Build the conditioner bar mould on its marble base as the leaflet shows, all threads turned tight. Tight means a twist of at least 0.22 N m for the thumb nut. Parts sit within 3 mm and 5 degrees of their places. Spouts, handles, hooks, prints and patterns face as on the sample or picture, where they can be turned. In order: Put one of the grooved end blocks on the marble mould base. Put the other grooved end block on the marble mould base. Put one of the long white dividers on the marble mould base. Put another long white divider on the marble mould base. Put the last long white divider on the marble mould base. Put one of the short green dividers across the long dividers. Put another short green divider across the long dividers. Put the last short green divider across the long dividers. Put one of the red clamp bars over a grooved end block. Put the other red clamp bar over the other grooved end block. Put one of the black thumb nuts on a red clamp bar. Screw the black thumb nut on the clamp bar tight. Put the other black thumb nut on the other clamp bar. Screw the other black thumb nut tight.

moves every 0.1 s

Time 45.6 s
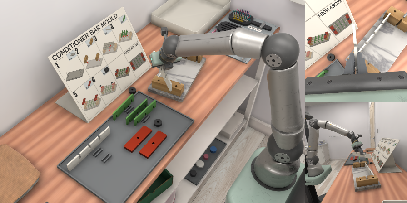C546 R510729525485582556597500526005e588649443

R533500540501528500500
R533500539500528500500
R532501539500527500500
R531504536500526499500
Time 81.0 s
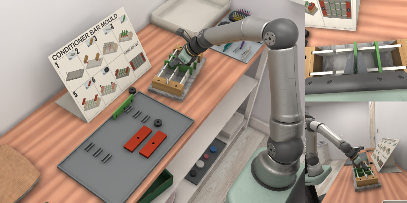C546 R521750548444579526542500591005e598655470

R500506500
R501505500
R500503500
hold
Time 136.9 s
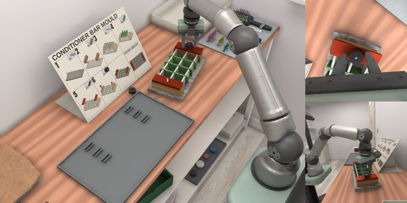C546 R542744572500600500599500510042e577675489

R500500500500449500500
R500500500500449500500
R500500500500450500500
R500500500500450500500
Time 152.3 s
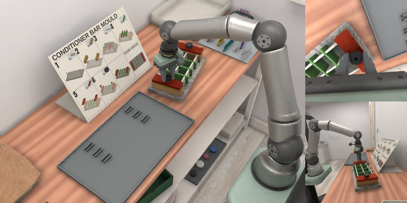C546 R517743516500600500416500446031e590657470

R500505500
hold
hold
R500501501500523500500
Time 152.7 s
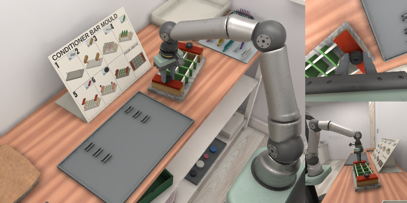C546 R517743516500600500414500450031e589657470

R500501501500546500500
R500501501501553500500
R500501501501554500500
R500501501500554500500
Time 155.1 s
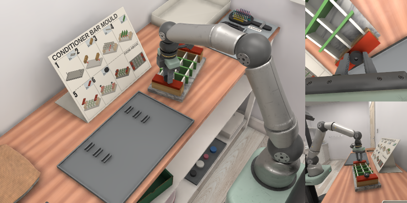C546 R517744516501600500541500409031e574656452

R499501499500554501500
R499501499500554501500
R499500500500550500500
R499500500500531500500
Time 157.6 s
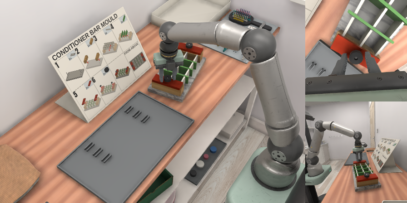C546 R516744516500600500595500532042e579655457

R500500500500449500500
R500500500500450500500
R500500500500450500500
R500500500500449500500
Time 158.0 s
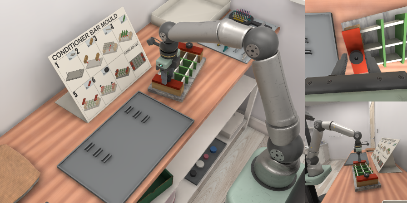C546 R516744516500600500546500589042e581655460

R500500500500449500500
R500501500500449500500
R500501500500449500500
R500500500500449500500
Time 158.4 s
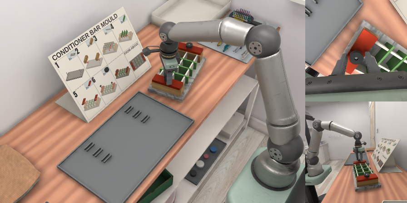C546 R516744516500600500470500595042e583655463

R500500500500450500500
R500500500500450500500
R500500500500461500500
R500500500500481500500
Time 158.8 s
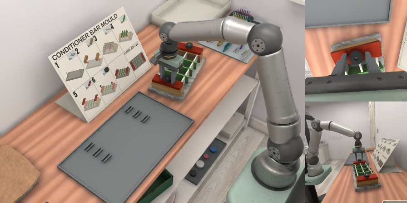C546 R516744516500600500415500553042e585656465

hold
hold
R500499500500501500460
R500499500500501500460
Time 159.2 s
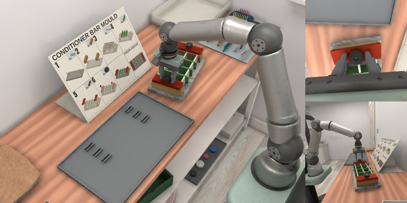C546 R516744516500600500413500549042e585656465

R500500500500500500460
R500500500500500500490
R500500500500504500490
R500500500500522500490
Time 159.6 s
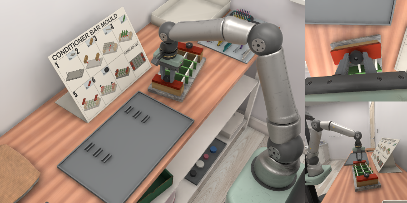C546 R516744516500600500414500552030e585656465

R500500500500541500500
R500500500500550500500
R501500500500552500500
R501500500500552500500
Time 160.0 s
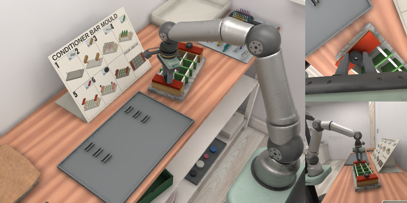C546 R516744516500600500468500595030e583655463

R501500500500551500500
R501500500500551500500
R501500500500552500500
R501500499500552500500
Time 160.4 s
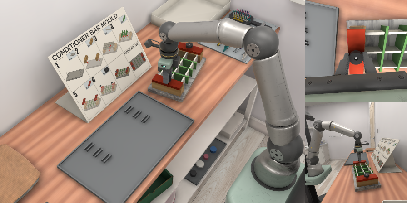C546 R516744516500600500545500589030e581655460

R501500499500552500500
R501500499500552500500
R501500499500552500500
R500500499500552500500
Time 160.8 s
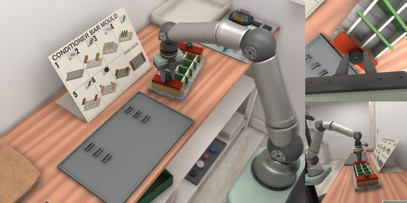C546 R516744516500600500592500540030e579655457

R500500499500551500500
R500500499500551500500
R500500499500551500500
R500500499500552500500
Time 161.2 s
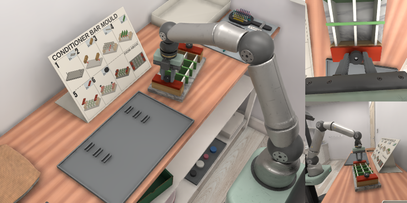C546 R516744516500600500589500454030e576655455

R500500499500552500500
R500500499500552500500
R500500499500552500500
R500500499500552500500
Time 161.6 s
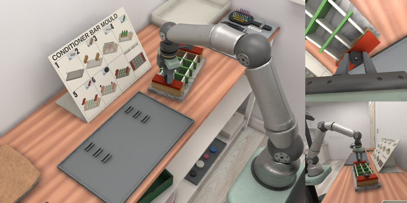C546 R517744516500600500529500404030e573656452

R500501499500551500500
R500500500500551500500
R500500500500548500500
R499500500500530500500
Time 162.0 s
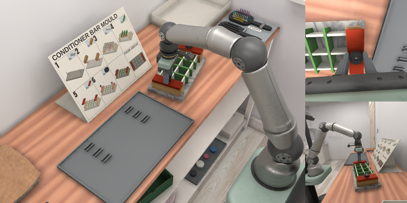C546 R517744516500600500463500407030e570657449

hold
hold
R500500500500500500500
hold
R500500500500500500511
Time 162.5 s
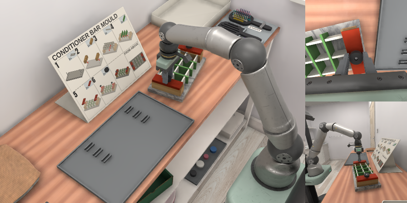C546 R517744516500600500447500415030e570657448

hold
hold
hold
R500500500500496500500
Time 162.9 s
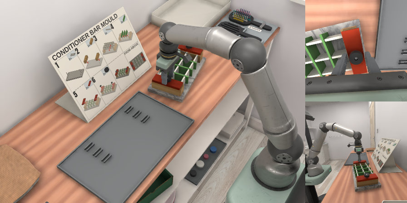C546 R517744516500600500447500415041e570657448

R500500500500478500500
R500500500500460500500
R500500500500452500500
R500500500499450500500
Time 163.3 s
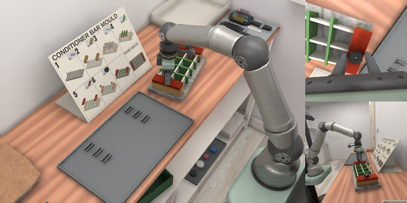C546 R516744516500600500504500400041e572656450

R500500500500449500500
R500500500500450500500
R500500500500450500500
R500500501500450500500
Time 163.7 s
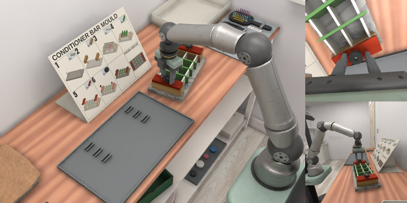C546 R516744516500600500573500432041e575656453

R500500500500450500500
R500500500500450500500
R500500500500450500500
R500500500500450500500
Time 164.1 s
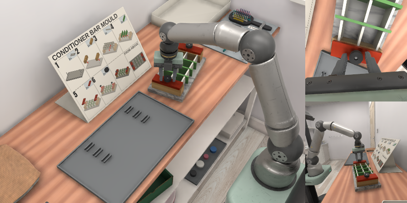C546 R516744516500600500600500501041e577655456

R500500500500450500500
R500500500500450500500
R500500500500450499500
R500500500500450499500
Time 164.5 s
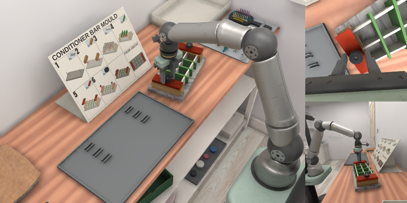C546 R516744516500600500571500570041e580655458

R500500500500450500500
R500500500500449500500
R500500500500449500500
R500501500500450500500
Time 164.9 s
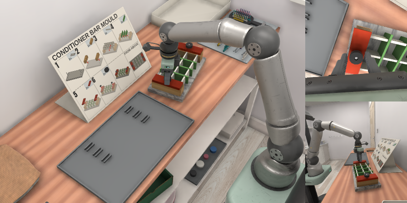C546 R516744516500600500502500600041e582655461

R500500500500450500500
R500500500500450500500
R500500500500450500500
R500500500500453500500
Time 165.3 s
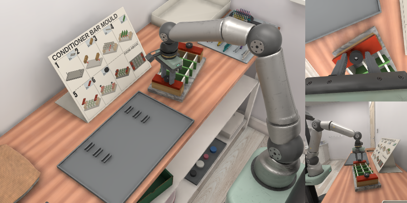C546 R516744516500600500432500573041e584655464

R500500500500472500500
R500500500500491500500
hold
R500500500500500500500
hold
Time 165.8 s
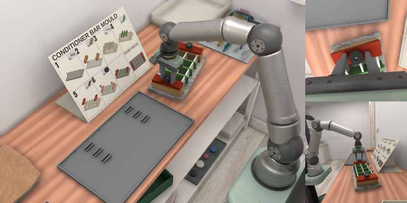C546 R516744516500600500421500561041e585656465

R500500500500500500460
R500500500500500500460
R500500500500500500470
hold
R500500500500504500500
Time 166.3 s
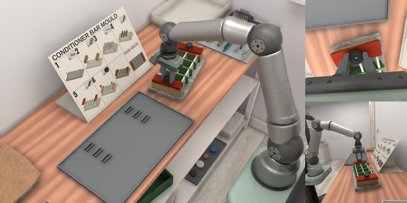C546 R516744516500600500421500561030e585656465

R500500500500522500500
R500500500500540500500
R500500500500548500500
R500500500500550500500
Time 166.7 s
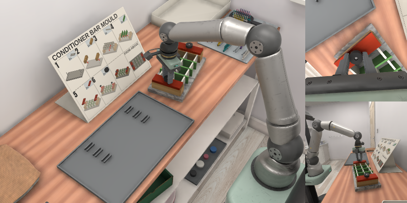C546 R516744516500600500452500588030e583655463

R500500500500550500500
R500500500500550500500
R500500500500551500500
R500500500500551500500
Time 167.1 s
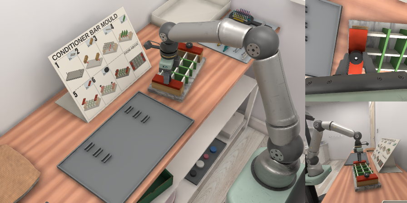C546 R516744516500600500536500593030e581655460

R500500500500550500500
R500500500500550500500
R500500500500550500500
R500500500500550500500
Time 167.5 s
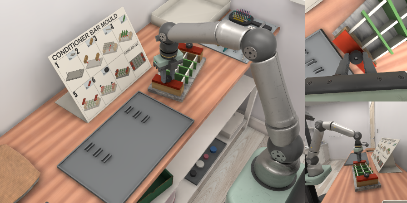C546 R516744516500600500586500550030e579655457

R500500500500550500500
R500500500500550500500
R500500500500551500500
R500500500500551500500
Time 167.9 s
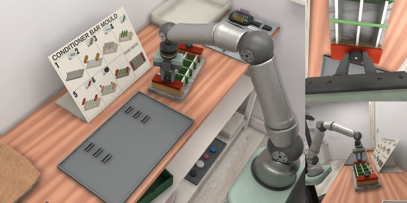C546 R516744516500600500594500467030e576656455

R500500500500550500500
R500500500500550500500
R500500500500550500500
R500500500500550500500
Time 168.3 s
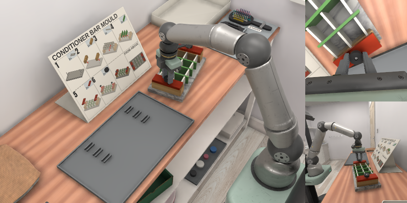C546 R516744516500600500545500411030e573656452

R500500500500550500500
R500500500500551500500
R500500500500551500500
R500500500500547500500
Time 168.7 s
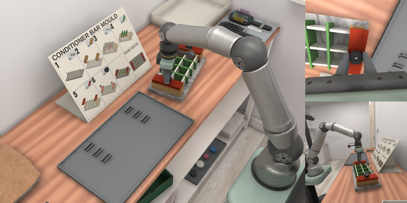C546 R516744516500600500469500405030e570657449

R500500500500529500500
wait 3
R500500500500500500512
hold
hold
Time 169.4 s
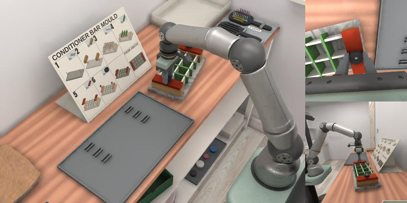C546 R516744516500600500446500416030e569657448

hold
hold
hold
R500500500500488500500
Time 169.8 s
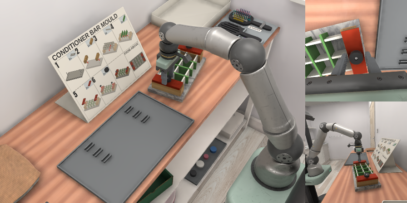C546 R516744516500600500446500416042e569657448

R500500500500468500500
R500500500500455500500
R500500500500451500500
R500500500500450500500
